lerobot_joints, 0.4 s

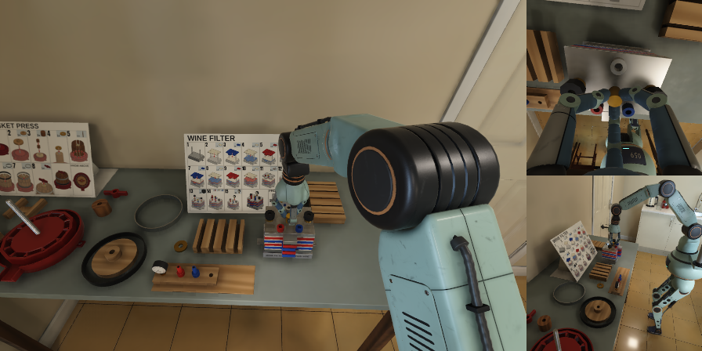R joints -15 36 82 -2 57 130, 553 145 997, 0 0 -100, -41 -91 0, 14, tips 0 -15 145, 14 8 145, -13 8 145. Torso joints 304. Base. Head 1 40. Camera 55 212 1567, 77 2 -64, 3 -100 0
{"j1.pos": -14.6, "j2.pos": 36.1, "j3.pos": 81.8, "j4.pos": -1.7, "j5.pos": 56.7, "j6.pos": 129.7, "grip.pos": 10, "thumb_x.pos": 0.0, "thumb_y.pos": -14.6, "thumb_z.pos": 144.8, "index_x.pos": 13.7, "index_y.pos": 8.1, "index_z.pos": 145.1, "middle_x.pos": -13.0, "middle_y.pos": 7.7, "middle_z.pos": 145.0, "t1.pos": 304.0, "forward.pos": 0.0, "left.pos": 0.0, "turn_left.pos": 0.0, "pan.pos": 1.4, "tilt.pos": 39.6}

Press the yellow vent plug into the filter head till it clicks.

{"j1.pos": -14.6, "j2.pos": 36.0, "j3.pos": 81.8, "j4.pos": -1.6, "j5.pos": 56.7, "j6.pos": 129.7, "grip.pos": 14, "thumb_x.pos": 0.0, "thumb_y.pos": -18.3, "thumb_z.pos": 145.0, "index_x.pos": 16.6, "index_y.pos": 9.8, "index_z.pos": 145.4, "middle_x.pos": -16.0, "middle_y.pos": 9.4, "middle_z.pos": 145.4, "t1.pos": 304.1, "forward.pos": 0.1, "left.pos": 0.1, "turn_left.pos": 0.0, "pan.pos": 1.4, "tilt.pos": 39.6}
